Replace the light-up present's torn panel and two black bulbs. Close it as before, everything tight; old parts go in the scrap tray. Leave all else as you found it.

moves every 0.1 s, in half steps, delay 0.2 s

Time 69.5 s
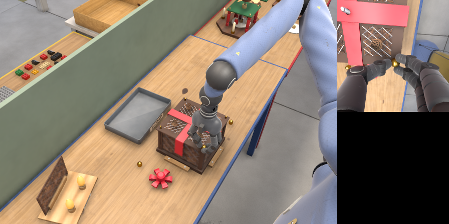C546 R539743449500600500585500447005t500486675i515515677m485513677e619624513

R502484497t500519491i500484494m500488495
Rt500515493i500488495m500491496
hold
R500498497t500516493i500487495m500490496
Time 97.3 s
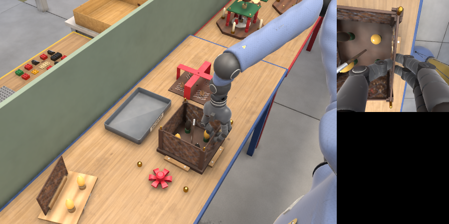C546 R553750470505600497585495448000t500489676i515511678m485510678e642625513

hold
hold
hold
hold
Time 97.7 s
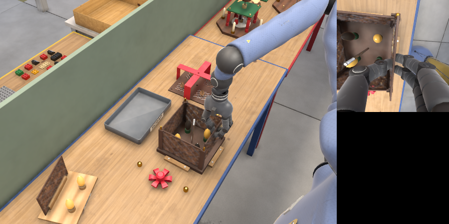C546 R553745470504600497585495448000t500489676i515511678m485510678e643623513

R501472498e515488493
R501448498e522476489
R500432497e526474487
R500426497e525474486
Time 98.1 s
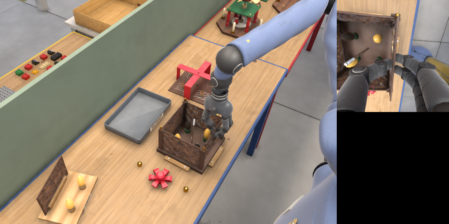C546 R553742470505600497585495448000t500489676i515511678m485510678e645620511

R500424497e524472483
R500422497e522472483
R500424497e522474483
R497424498e519472484
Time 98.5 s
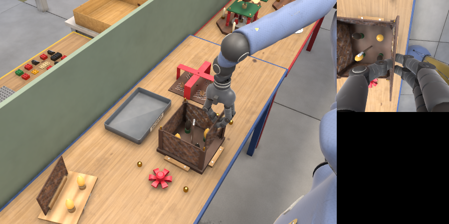C546 R554727470504600497585495448000t500489676i515511678m485510678e650613507

R489430505502500501500e512474484
R476436517e499476487
R449460537502500504500e477484494
R426482556504498505500e460492501
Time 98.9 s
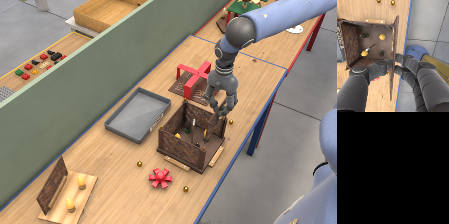C546 R553713471503600497585496448000t500489676i515511678m485510678e652608504

R414496567505498506500e451498504
R413502568507498507500e449502506
R414502567507500510500e451502504
R415500565507500510500e449506506
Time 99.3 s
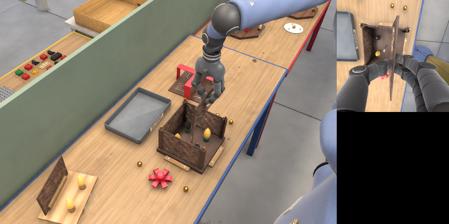C546 R539708482501600499586499449000t500489676i515511678m485510678e644605503

R413500568507500510500e448508505
R413502568507498510500e445510505
R412502570507498510500e443508504
R413502568507498510500e442510503
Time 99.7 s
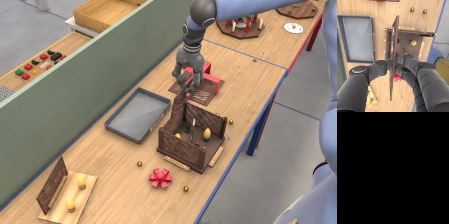C546 R520708497495600503586506449000t500489676i515511678m485510678e632605504

R414504567506500509500e442514503
R414510567507500510500e439520503
R417524566507500510500e439528506
R420540561506498509500e443552518
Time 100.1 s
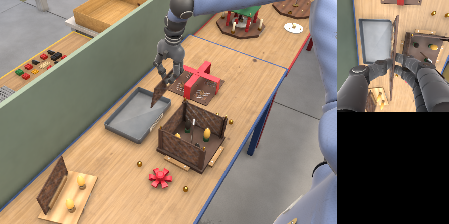C546 R501709512489599506586512450000t500489676i515511678m485510678e619606503

R429558555506498509500e448572529
R438572549506500509500
R442580544506500509500
R444582541
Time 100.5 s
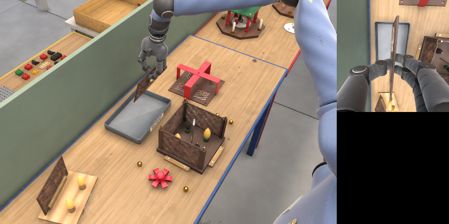C546 R484717525484598508586518452000t500489676i515511678m485510678e606614506

R444582541505500506500e452582520
R448580539504500508500e457582519
R463564532505500506500e469564512
R472542522e477542505
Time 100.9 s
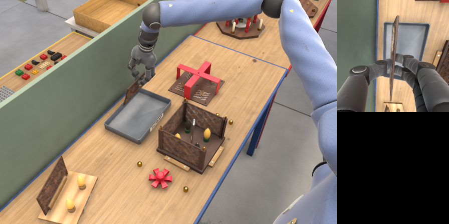C546 R472734535481598511585522452000t500489676i515511678m485510678e595627509

R484520508502500504500e485526504
hold
hold
R500496497502500501500
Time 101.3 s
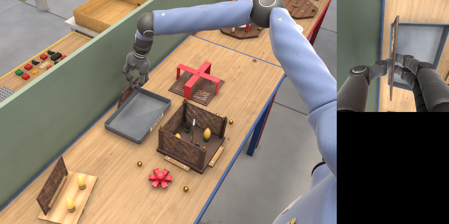C546 R465745541478597512584525453000t500489676i515511678m485510678e590636510

R500498497
R500514497
R502530497
R502542497
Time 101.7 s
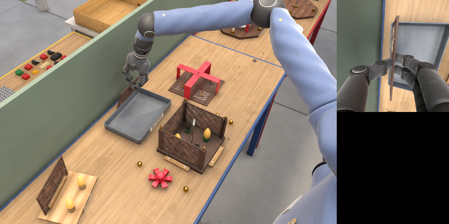C546 R465745541477597512584526453000t500489676i515511678m485510678e590636510

R502544497
R501542496
R500532497
R501518496
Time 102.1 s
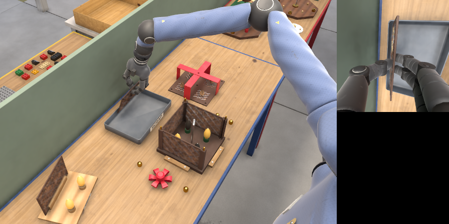C546 R465753540477597512584526453000t500489676i515511678m485510678e589640512

R502504497
hold
hold
Rt500508496i500492497m500493497
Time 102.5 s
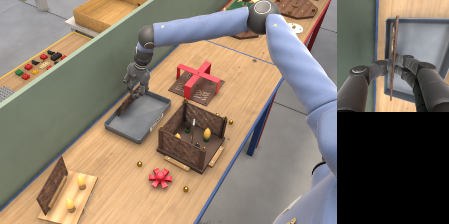C546 R465759540477597512584526453000t500489676i515511678m485510678e588643512

R502498497t500503499i500497499m500497499
R507502493t500499500i500501500m500501500
R515506489t500498500i500502500m500502500
R519512487t500497500i500503500m500503500
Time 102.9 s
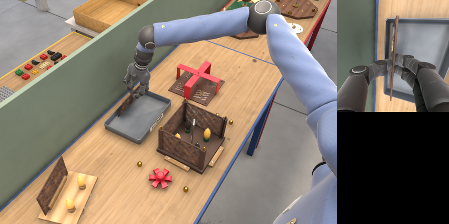C546 R466759540477597512584526453001t500488677i515511679m485511678e589643512

R522518486t500496500i500504500m500504500
R522524483t500490500i500510500m500511500
R523528485t500486500i500514500m500514500e510516507
R522532486e508516506
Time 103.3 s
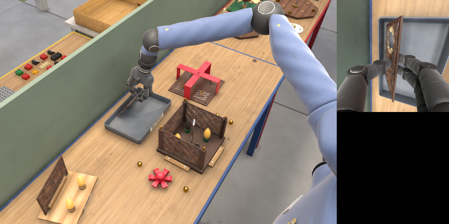C546 R469762538477597513584526453008t500484677i515515679m485515678e592645514

R518532488t500493500
R515534489
R511534491
R510528493
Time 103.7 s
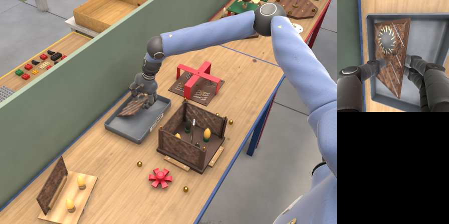C546 R474770536477597513584526453034t500471677i515527679m485527678e595647515

R507522493
R506516495
R503510495
hold
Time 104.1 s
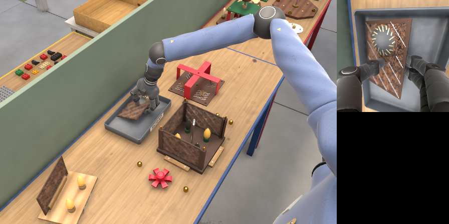C546 R475777535477597513584526453035t500470677i515528679m485528678e596651516

hold
hold
R510496493
R522496486
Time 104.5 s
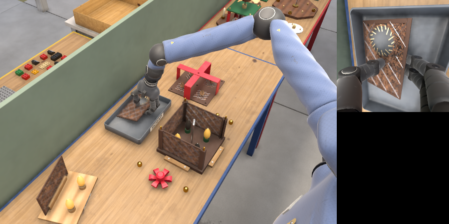C546 R475777535477597513584526453035t500470677i515528679m485528678e596652516

R526492484
R523486485
R515472489
R510462493e508480499
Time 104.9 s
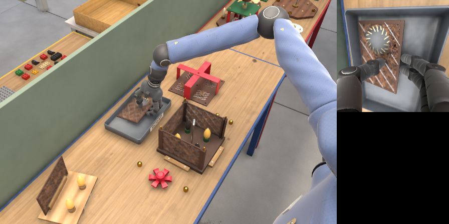C546 R480777532477596513584526453035t500470677i515528679m485528678e600651517

R505460493
R503466495
R502480497
hold
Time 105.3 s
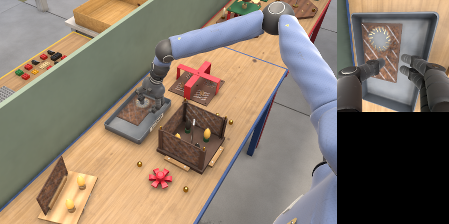C546 R482770531477596513584526453035t500470677i515528679m485528678e603647517

R500496497
hold
R501492496t500501500
R501474496
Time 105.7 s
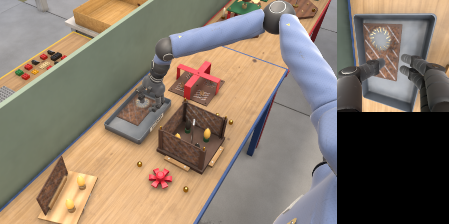C546 R482768531477597513584526453035t500470677i515528679m485528678e603646517

R506452492
R516430477500502497500
R529418462498504496500
R540416447496506495500e527458492
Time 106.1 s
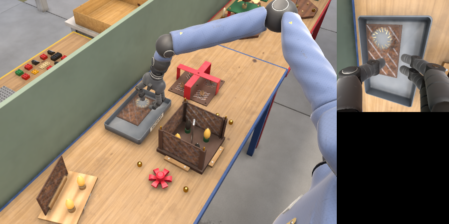C546 R483762530477597513584526453034t500471677i515528679m485528678e605644517

R550424440496506492500e529456491
R555428433496506492500e530460492
R557432430496508492500e530466492
R560444425494508491500e529472494
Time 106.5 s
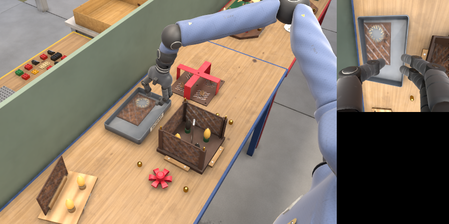C546 R493744518481598511583522449034t500471677i515528679m485528678e614632515

R563456422493508490500e528478495
R565472418493510490500e524486497
R567486415493510490500e523492499
R569494412493510490500e524496500
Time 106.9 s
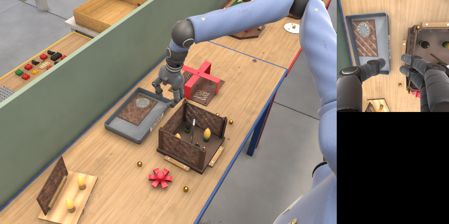C546 R505736504486599509581516444034t500471677i515528679m485528678e620627514

R568498414493510490500e522498501
R571500413493508490500e520496499
R568500414493508490500e521470491
R566500417491510491500e518472488
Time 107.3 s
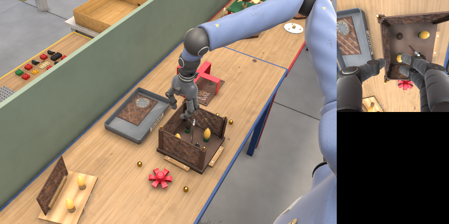C546 R519735487493600506577509437034t500471677i515528679m485528678e625625514

R561498423491508491500e519488494
R549500441493506493500e516502502
R534500458e510506502
R516500477497504498500e506504502
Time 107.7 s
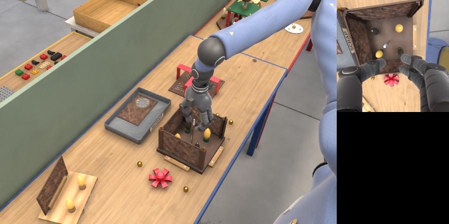C546 R533735471498600502574503433034t500471677i515528679m485528678e629620512

Re503506502
R501498496498500499500
hold
R501500496
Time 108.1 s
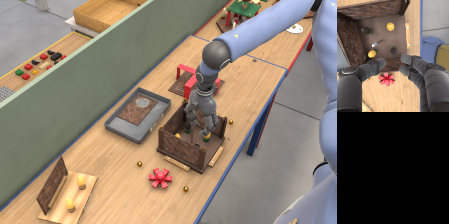C546 R536736467500600500573501431034t500471677i515528679m485528678e630620512

R500520497
R500542497
R500558497
R501562496e485532511
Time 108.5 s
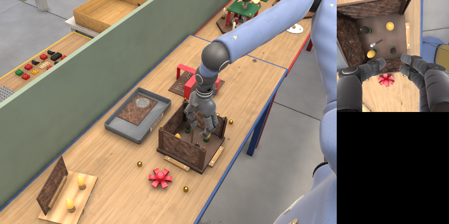C546 R536739467500600500573500431034t500471677i515528679m485528678e629621512

R502564497
R502564497
R500564497
R501564498
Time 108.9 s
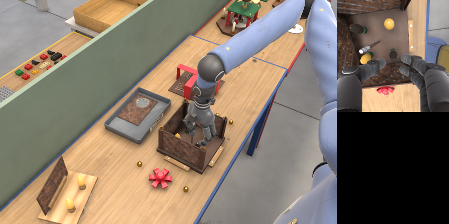C546 R536753467500600500573500432034t500471677i515528679m485528678e625627515

R502554497e487532508
R501542496
R501522496
hold
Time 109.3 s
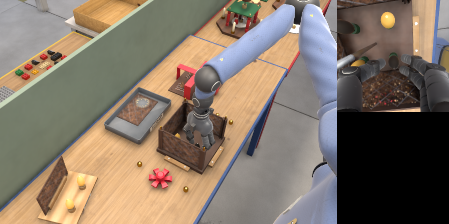C546 R536766467500600500573500431034t500471677i515528679m485528678e621635517

hold
hold
Rt500505500i500495500m500495500
Rt500508500i500492500m500493500
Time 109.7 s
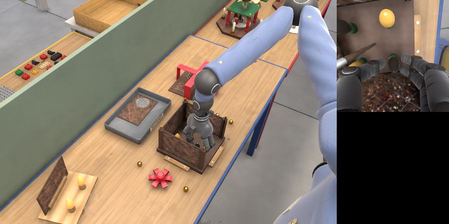C546 R536768467500600500573500432034t500471677i515528679m485528678e620637517

R500498497t500505499i500495499m500496499
Rt500503500i500496500m500497500
Rt500501500i500495500m500495500
Rt500500501i500495500
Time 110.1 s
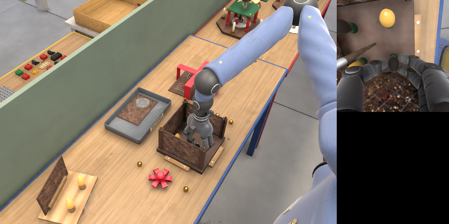C546 R536768467500600500573500432022t500477676i515521678m485523678e620637517

Rt500505499i500497499m500497499
Rt500512496i500494497m500493497
Rt500518492i500490495m500488495
Rt500512495i500493497m500491496
R500496497500498500500i500494498
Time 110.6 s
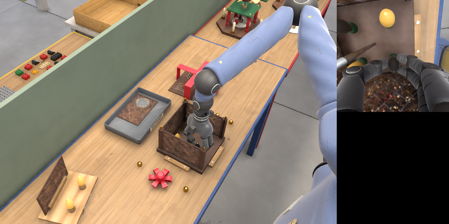C546 R536768467500600500573500432019t500478677i515518678m485521678e620637517

R499496494500480500500t500512495i500493497m500490496
R499496494500462500500t500511496i500494498m500491497
R499496494500452500500m500491497
R499496494500450500500t500513495i500491497m500491497e498494499
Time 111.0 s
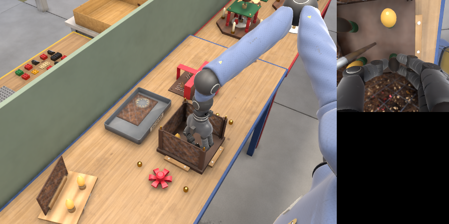C546 R536768467500600500579500439017t500479676i515518677m485520677e620637517

R499496494500450500500t500515494i500490496m500490496
R501496496502450501500t500516493i500489496m500489496
R502496494500450500500
R502496494500452500500
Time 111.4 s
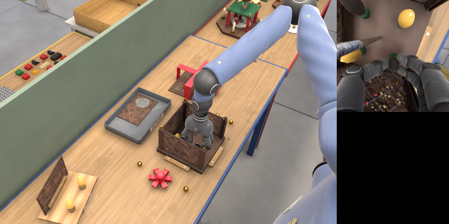C546 R535768467500600500594500466017t500480676i515518677m485519677e618636517

R501496496500470500500e504500501
hold
R501496496500498500500
Rt500513495i500491497m500490497
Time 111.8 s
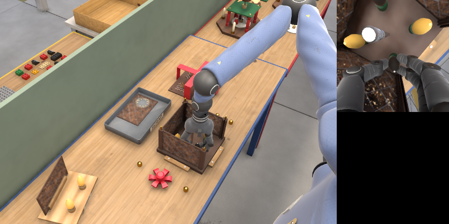C546 R535768467500600500600500497016t500480676i515518677m485519677e618635517

Rt500515494i500489496m500489496
Rt500512495i500492497m500492497
Rt500504499i500497499m500497499
Rt500499500i500501500m500501500
Rt500498500i500502500m500502500
Rt500497500i500503500m500503500
R501496498
